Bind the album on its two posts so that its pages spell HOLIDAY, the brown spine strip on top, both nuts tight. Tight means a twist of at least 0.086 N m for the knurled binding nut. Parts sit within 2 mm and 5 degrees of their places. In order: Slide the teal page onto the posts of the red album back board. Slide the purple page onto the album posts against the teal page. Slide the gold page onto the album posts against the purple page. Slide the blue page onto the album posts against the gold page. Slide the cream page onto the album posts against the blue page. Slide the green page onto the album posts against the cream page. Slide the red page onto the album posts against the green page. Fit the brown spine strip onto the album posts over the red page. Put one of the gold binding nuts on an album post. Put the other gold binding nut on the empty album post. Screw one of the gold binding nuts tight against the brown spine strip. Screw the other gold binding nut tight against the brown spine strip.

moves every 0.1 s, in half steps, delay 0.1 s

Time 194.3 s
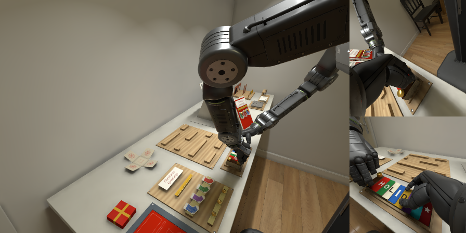C525 R581616411472576442409497541014t514521605i513558605m505536562r492534555l483533550e670536439 L571612384503600502418503443000t520464602i520456604m504451605r492465548l482466544e525508339

hold
L497500502500492500500t496490496i498507497m500508496l500499500
L494500502501478502500t493502501i500500499m500502499r500501503l500500501
L496502501501456502500t492513503i501492500m501495500l500501504
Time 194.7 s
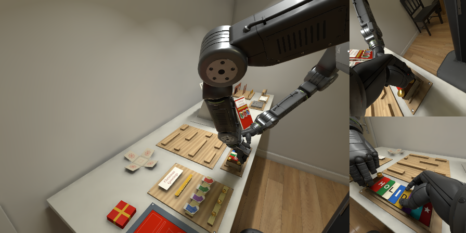C525 R581616411472576442409497541014t514521605i513558605m505536562r492534555l483533550e670536439 L571612384503600501419503442000t521461601i520455605m504451605r492465547l482465543e525508339

Rt488493499 L497502502501430502500t491516504i501490501m501493501r500501507l501502506
L497502502502410499500t490518504i500492501m501493501e499558405
L496502501500400500500t489517503m500497500
L497500499500396500500t492509501m500499500l500500502
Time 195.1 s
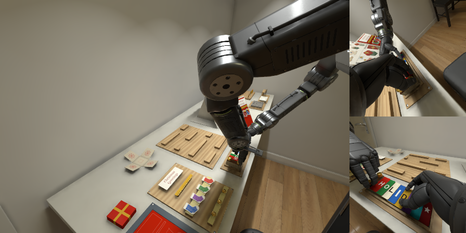C525 R581616411472576442409497541015t514520604i513558605m505536562r492534555l483533550e670536439 L571612384502600502446503416016t516474604i520446606m505445605r492466554l482467548e524514328

L501498497501396502500t499500500l500500501
L499498496501398502500t502491499i500506499m500505500e556580429
Rt489495500 L499500496501404502500
L501500497501426502500t502493500i500506500m500505500
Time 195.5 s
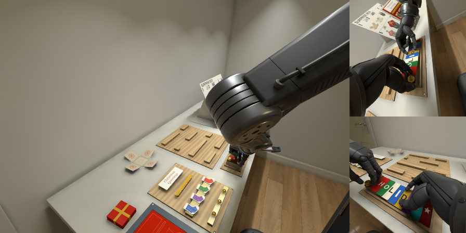C525 R581616411472576442409497541015t514519604i513558605m505536562r492534555l483533550e670536439 L571612384500600503507503400021t511479605i520445606m505445605r492466555l482467550e530528312

Rt489495500 L502500499501458502500t501496500i500504500m500505500
Lt501501500i500499500m500505500
Lt501494498i499503499m500503499
L502500499500506500500t502486495i498507497m499506496r500500498l500500498
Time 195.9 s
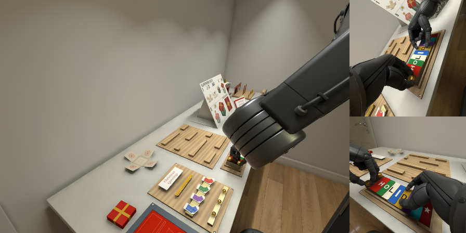C525 R581616411472576442409497541015t514520604i513558605m505536562r492534555l483533550e670536439 L571612384499600503539503408011t512474605i520450606m505450606r492466555l482467550e537534309

L502500499500522500500t502485495
L500500500500548500500t501487496r500500498l501500498e466466513
L500500500500578500500t501487496i499507498r500500498l501500498
Rt489495500 L500498500500596500500r500500498e440428547
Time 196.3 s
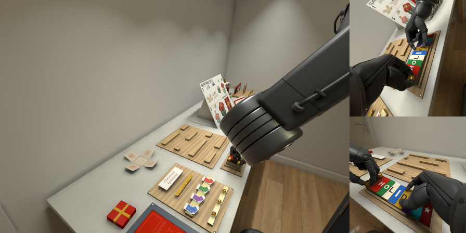C525 R581616411472576442409497541015t514520604i513558605m505536562r492534555l483533550e670536439 L571612384499600503526503404008t513472604i520451605m504451604r492466553l482467548e535532309

L500498500502602499500t500485495i499508498m500506498r500500498l500500498
L499498498500588500500t500483493i498508497m500507497r500500498l500500498
L500498500499566498500t499481493i498509497m500508497r500500498
Rt489496500 L500498500499540498500t497482492i498509496r499500498l500500498
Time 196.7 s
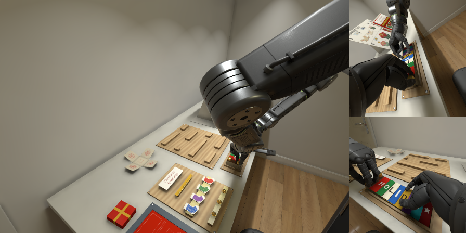C525 R581616411472577442409498541015t514520604i513558605m505536562r492534555l483533550e670536440 L571612384501600504468504405007t516471604i520452605m504451605r492466551l482467546e525520318

Lt495483493m501508496r499500498l500499498
L500500500500508500500t494483493r500499498
hold
hold
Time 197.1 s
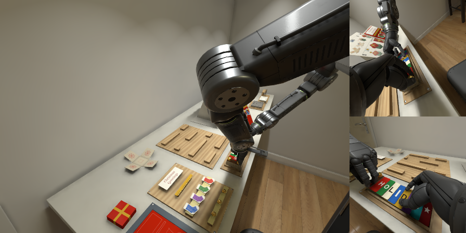C525 R581616411472576442409498541015t514520605i513558605m505536562r492534555l483533550e670536440 L571612384502600503452504412006t517470604i520452605m505451605r492466548l482466544e524516324

Lt492483493r500499499l500499499
L497498499500498500500t496491497i499504499m500505498
L497498499500494500500t500499500i500500501m500501500r500501500l500500501
L500498500500486500500t500501500i500499500m500499500r500501501l500501501
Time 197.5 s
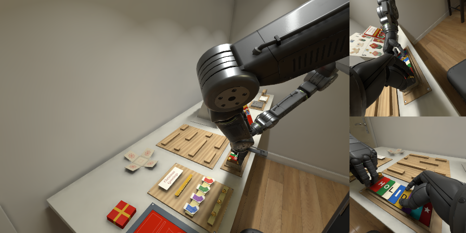C525 R581616411472576442409497541014t514521605i513558605m505536562r492534555l483533550e670536440 L571612384502600503452504412007t517471604i520451605m505450605r492465547l482465543e524516324

L500496500500478500500t500501500i500499500m500498500
Rt488495500 L502492499500470500500t499501499i500498499e504514473
L500486500500464500500t499502499i500498499m500497499
L499484498500456500500t497505500i500495500m500495500r500500502l500500501
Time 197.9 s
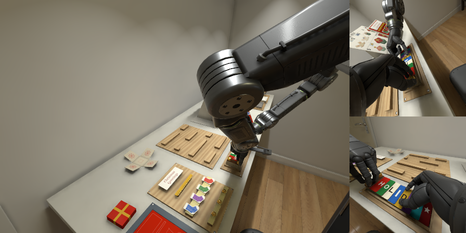C525 R581616411472576442409498541015t514520605i513558605m505536562r492534555l483533550e670535440 L571611384501600503466503406012t517473604i520449605m505448605r492466548l482466544e524518321

L495484503500450500500t496505500r500500505l500500503
L487488506501448502500t497503501
L478492514501448502500i500498500r500500502l501502503
L471496517500452500500t499500500r500500502l501501503e517522489
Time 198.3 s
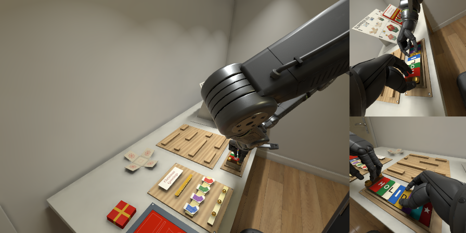C525 R581616411472576442409498541014t514520605i513558605m505536562r492534555l483533550e670535440 L569609385500600503496503400021t514478604i520445605m505444605r492466553l482466546e527522314

Rt489494499 L468498521500458500500t499500500l500500503e512516500
L472500519500468500500e509512503
L478504514501476502500r499500502l500500501e511514502
L488506508501484502500
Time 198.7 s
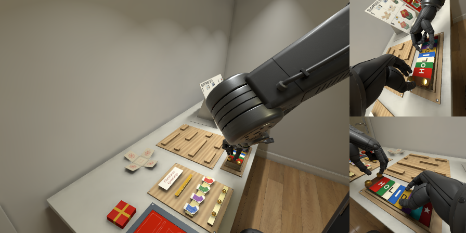C525 R581616411472576442409498541015t514520604i513558605m505536562r492534555l483533550e670535440 L563608389500600503521503402022t513478604i520444605m505444605r492466554l482467550e529526313

L496512501r500500501
L500512500
L500514500
L500512500t500495500i500505500m500505500
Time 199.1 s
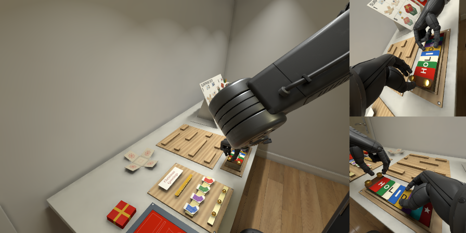C525 R581616411472576442409497541015t514520604i513558605m505536562r492534555l483533550e670536439 L562610389499600503526503403022t513478604i520444605m505444605r492466555l482467550e531528313

hold
L502502499i500505500m500505500
Lt500496500i500505500m500505500
Rt488495500 Lt500496500i500505500m500505500
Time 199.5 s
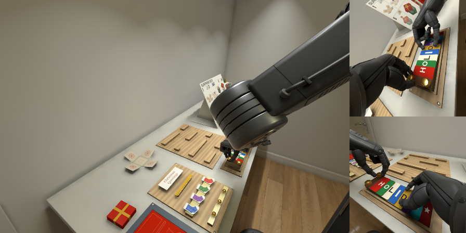C525 R581616411472576442409497541015t514520604i513558605m505536562r492534555l483533550e670536439 L562612390499600503526503403012t513474604i520448605m505449605r492466555l482467550e531529313

Lt499500500i500500499m500505500
Lt500495499i499503499m500502499
Lt501489496i499505498m500504497r500500498l500499498
Rt488495499 Ll501500498
Lr500500497l501500498
L502498499500508500500t501491497l501500498
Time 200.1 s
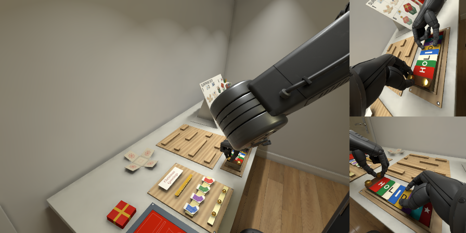C525 R581616411472576442409498541015t514520604i513558605m505536562r492534555l483533550e670535439 L562612389499600503526503403008t513471604i520450605m506451605r492466554l482467548e532529313

L502498499500522500500m499505498r500500498
L500498500500548500500r500500498l500500498e471462521
Rt488496500 L500500500500580500500
L501498502500606500500r500500498l500500498
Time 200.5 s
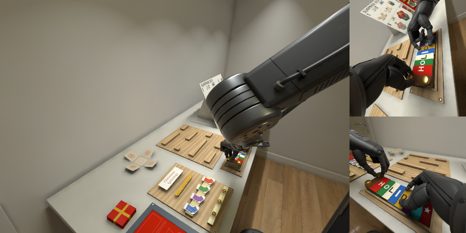C525 R581616411472576442409497541015t514520604i513558605m505536562r492534555l483533550e670536439 L562612389499600503506504400008t513471604i520451605m505451605r492466551l483467546e529526314

L501498502499624498500t500490497i499505498r500500498
L500498500499632498500t501488496m500505498r500500498l500499498
L500496500499636498500t501486495i499505498r499499498e514438623
L500496500500632500500m500505498e529476596
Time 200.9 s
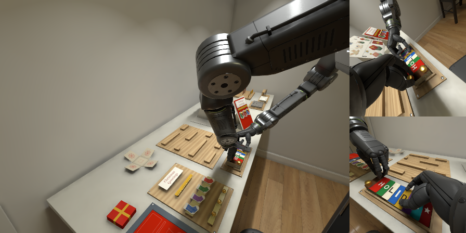C525 R581616411472577442409498541015t514520605i513558605m505536562r492534555l483533550e670535440 L562612390502600504435504424007t513472604i520452605m505452605r492466549l482466544e523511331

Rt489497499 L502498499498626501500m500504498l500499499e538510566
L501498497497606502500r500499499e539526544
L501498497497580502500
L501498497498540501500t499493498i499503499m500502499e519522507
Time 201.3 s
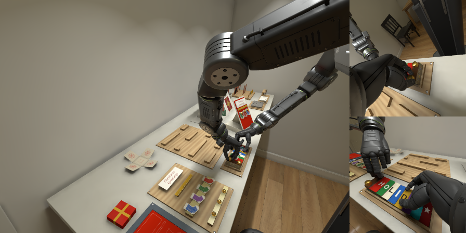C525 R581616411472576442409498541015t514520604i513558605m505536562r492534555l483533550e670536440 L562612390504600501401504487007t514471604i520451605m505452605r491465547l482465543e529510344

Rt489497500 L501498497498496501500t500501500i500501500m500501500r500501501
L501500497500448500500t500502500i500499500m500500499
L501500497500406500500t500502500m500499500
L499498498500378500500t500502500i500498500m500498500
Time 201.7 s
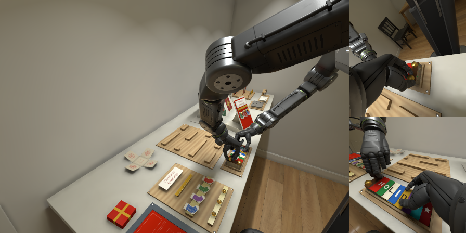C525 R581616411472576442409497541015t514520604i513558605m505536562r492534555l483533550e670535439 L562612390503600501402503479010t514474604i521450605m505451605r492466548l482465543e530513342

L499498498500364500500t501502500i500497500m500497500
L502498499502358499500t501503500i500497500m500497500
L502498499503358498500t500501500i500497500m500496500r500500501l500501501e492520455
L501498497502362499500t498495500i499504500m501504500r500501507l500502507e510560428
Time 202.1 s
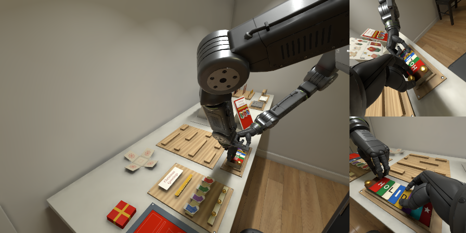C525 R581616411472576442409498541015t514520604i513558605m505536562r492534555l483533550e670535439 L563612390502600503450504413017t514477604i521447605m505448605r492466548l482465543e524510333

L498500494498368501500t498499500i499504500m501504500
L496502491497398502500t499499500i499504500
L497502492498440501500i500504500m500505500
L499502496i500504500m500503500
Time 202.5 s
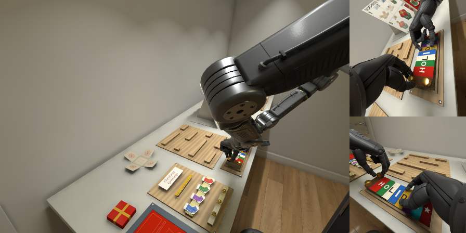C525 R581616411472577442409498541015t514520604i513558605m505536562r492534555l483533550e670535439 L562612390500600503521503402014t512477605i520450605m506451605r492467555l482467549e527521322

Lt501495499i500501499m499502499
L501500497501508502500t501489497i499503498m499503497r500499498l501500499
L499500496500524500500t502484495i498505497m499506496r500500497l501500498
L501500497498550501500i499506498e484478501
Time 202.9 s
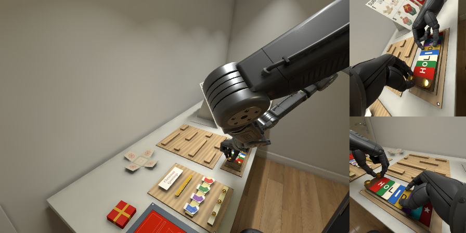C525 R581616411472576442409498541015t514520605i513558605m505536562r492534555l483533550e670535439 L562612390499600504523504403009t513473604i520451605m505452605r492466554l482467549e528523321

Rt488497499 L499500498500580500500i499507498r500500498l501500498
L500498500500606500500t500489497r500500498l501500498
L500498500502624499500r500500498
L500498500500634500500r500500498l500500498
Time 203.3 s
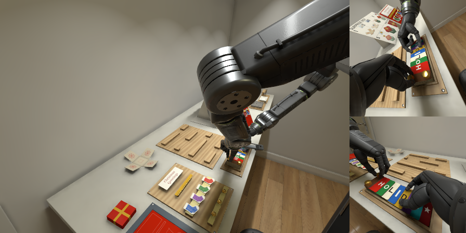C525 R581616411472577442409498541015t514520604i513558605m505536562r492534555l483533550e670535439 L562612390501600504472504404007t514472604i520452605m505453604r492467551l483467547e524517323

L500496500500636500500e513464585
L500496500500632500500t499488496r500500498l500500498e526496564
L499498498498626501500e537526545
L498498497497606502500m500504499r500499498l500499499e539538534
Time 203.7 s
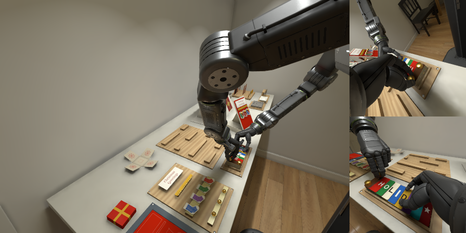C525 R581616411472576442409498541015t514520604i513558605m505536562r492534555l483533550e670535439 L563612390504600503410505456007t514473604i520453605m505453604r492467549l482467545e525510337

Rt488498500 L498498497497580502500
L499498498498540501500t499494498i499503499m500502499e519526507
L499498498498496501500t501501500i500501500m500501499r500501501l500501500e501522476
L499500498500448500500t501502500i500499500m500500499r500501501e480520437
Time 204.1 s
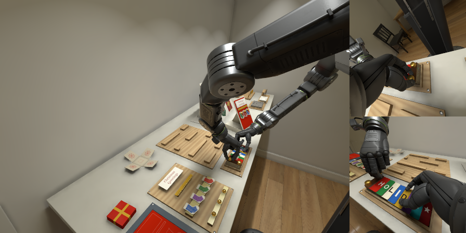C525 R581616411472576442409497541014t514521605i513558605m505536562r492534555l483533550e670535439 L562612390504600500400504498008t513473604i520452605m505452605r492466548l482466544e531516342

L499500498500406500500t501502500m500499499
L499500498501378502500t500502500i500498499m500499499
Rt488496499 L504498499502364499500t500503500i500497499m500498499
L508494502504360495500t500502500e479430545
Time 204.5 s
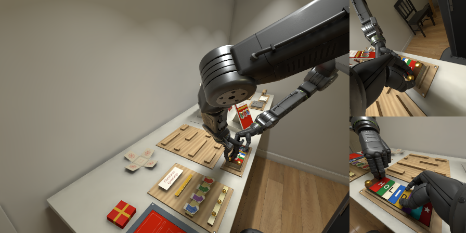C525 R581616411472576442409498541014t514521605i513558605m505536562r492534555l483533550e670536440 L562612390501600501418502443013t514475604i521449605m505450604r492467549l482467544e526516331

L503494501504358495500t500501500i500497500m500498500l500500501e496456545
L492500496500360500500t499498500i499502501m501502502r500499507l500500506e506512498
L492504491495368503500t499497500i499502501m501502502e516568441
L496504486495398503500i500503501m500503501e520580429
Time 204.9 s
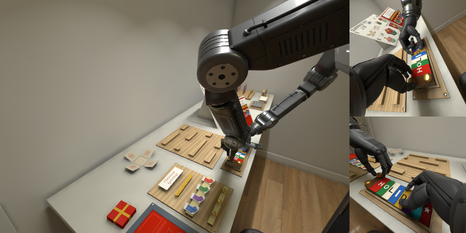C525 R581616411472576442409498541015t514520604i513558605m505536562r492534555l483533550e670535439 L563611391502600505491506401018t513480605i520448605m505449605r492467552l482468547e524509335

L497502488495442503500t500498500i500505500m500505500e517554450
Li500506500m500506500e510524479
Lt500498500i500502500m500502499
Lt501494498i499503498m499503497r500500499
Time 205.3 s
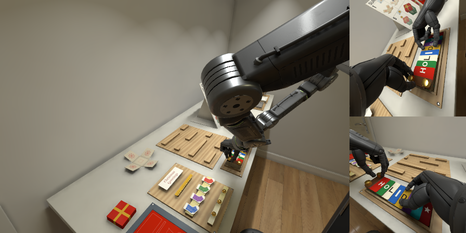C525 R581616411472576442409498541015t514520604i513558605m505536562r492534555l483533550e670535439 L562612390499600503526503404013t512477605i521452606m506452607r492466556l482467550e527520326

Lt501489497i498505497m499505496r500500497l501500498
Lt501485496i498507497m499507496
L501500497500508500500t501488496
L501500497500522500500i499508497m500507497r499500498l501500498e495500482
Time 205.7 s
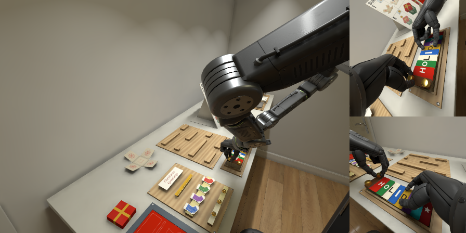C525 R581616411472576442409498541015t514520604i513558605m505536562r492534555l483533550e670535439 L562612390499600503526503403008t513472604i520452605m505452605r492466553l483467548e527520326

L499500498500550500500r499500498e489498469
L499498498500580500500m500507497r500500498l500500498
L500498500502606499500r500500498l500500498
L500498500502624499500
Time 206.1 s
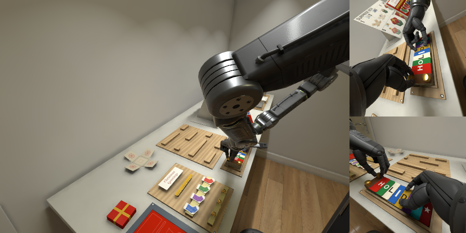C525 R581616411472576442409498541015t514520604i513558605m505536562r492534555l483533550e670536439 L562612390500600503491503400007t514473603i521452605m505453605r492466551l483467546e525519323

L500498500500634500500t499489497r500500498l500500498
L500496500500636500500e514466579
L500496500500632500500e527498563
Rt488497500 L499498498498626501500t499487496i498505498m500504498r500499498l500499499e537526545
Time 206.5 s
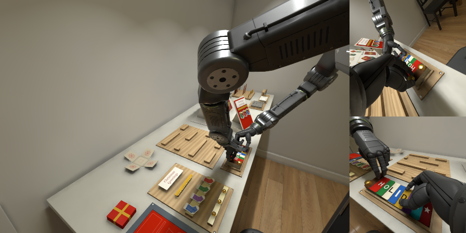C525 R581616411472576442409498541015t514520604i513558605m505536562r492534555l483533550e670535439 L563612390503600504421505439007t514474604i520453605m505454604r492466549l482467544e524510335

L498498497497606502500e539536534
L498498497497580502500
L498498497498538501500t499494498i500503499m500503499e518524510
L499498498498496501500t500501500i500501499m500501499r500501501l500501501e501522476
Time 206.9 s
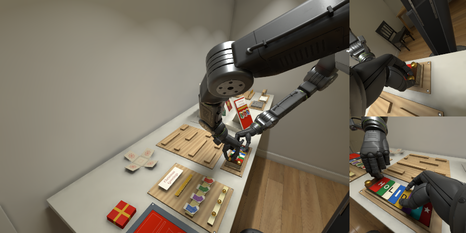C525 R581616411472576442409498541014t514521605i513558605m505536562r492534555l483533550e670535439 L562612390504600501400504497008t513473604i520452605m505453605r492465547l482466543e531515341

L499500498498448501500t500502500i500500499m500500499e480520437
L499500498500406500500t500502500i500499499m500499499
Rt488496499 L499500498501378502500t500503500i500499500m500499500
L504498499502364499500t500503500i500498500m500498500
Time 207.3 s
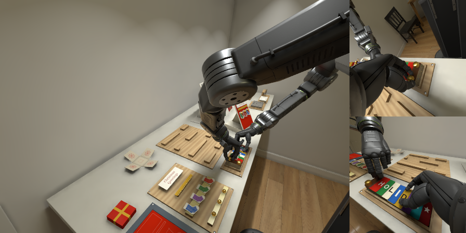C525 R581616411472576442409498541014t514521605i513558605m505536562r492534555l483533550e670536439 L562612390502600501408503462012t513475604i520451604m505451605r492466548l482467544e528518333

Rt488495499 L506494501504360495500i500497500e479430545
L503494501505358497500t501500500m500498499e494456542
L492500496500362500500t500499500i500502501m501504500r500500507l501500506e506516491
L493504490495370503500i500502501m501504501e516570437
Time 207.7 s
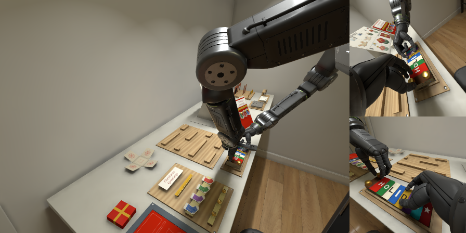C525 R581616411472576442409498541015t514520604i513558605m505536562r492534555l483533550e670536440 L563611391503600505470506405019t513480604i520448604m505449604r492466549l482467544e524508336

L496504486495398503500t499498500i499503501e523582425
L497502488497442502500i499505500m500505500e519556449
L498502494498478501500i500506500m500501499
Lt500497500i500502499m499504498
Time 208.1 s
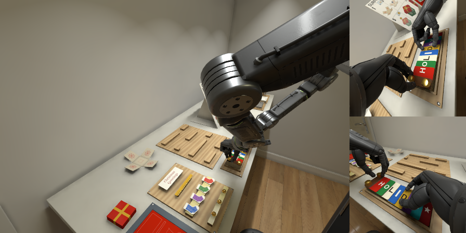C525 R581616411472576442409497541015t514520604i513558605m505536562r492534555l483533550e670536439 L562612390499600504525504403015t513478604i520451606m506451607r492466555l482467550e527519326

L501502497498508501500t501492499i499504498m499506497r500500499l500500499
L499502496500524500500t501487497i498506497m499509496r500500497l500500498e493494493
L499500496500550500500t501486496i498507497
L501500497500580500500t501489496m499509496l501500498
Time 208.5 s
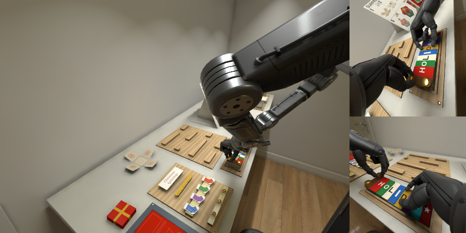C525 R581616411472576442409497541015t514520604i513558605m505536562r492534555l483533550e670536439 L562612390500600503517503402008t513474604i520452605m505453606r492466554l482467549e527520325

L501500497500608500500r500500498l501500498
L501498497500626500500r500500498
L499498498500634500500t499489497m500506497r500500498l500500498
L499498498500636500500t498489497r500500498l500500498e513488549
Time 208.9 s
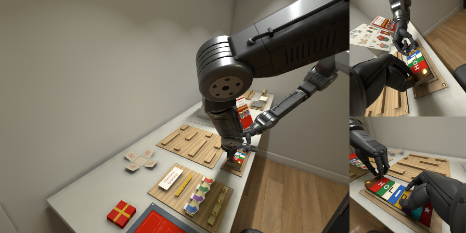C525 R581616411472576442409498541015t514520604i513558605m505536562r492534555l483533550e670536439 L562612390501600504453504412007t515473604i520453605m504455605r492466551l483467547e523512329

L499498498500632500500e526516540
L498498497498626501500r500500498l500499498e538538532
Rt488497500 L498498497498608501500e541544530
L496498498498580501500t497488496r499499498e536536526
